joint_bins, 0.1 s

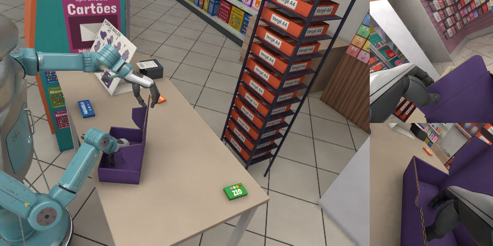R joints 49 13 -45 107 29 -85 14, 512 -6 17, 1 0 -100, 75 66 1, 58, tips 13 7 124, 21 79 125, 4 81 125. L joints 92 21 -55 101 43 -86 58, 619 35 276, 25 -22 -94, -95 13 -28, 14, tips 15 -32 125, 21 -62 125, 4 -61 126. Torso joints 200. Base. Camera 567 -792 897, 19 74 -64, 98 -13 13

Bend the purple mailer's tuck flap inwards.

128 128 128 128 128 128 128 145 128 128 128 128 128 128 128 128 128 128 128 128 128 128 128 128 8 128 128 128 128 128 128 128 128 128 128 128 128 128
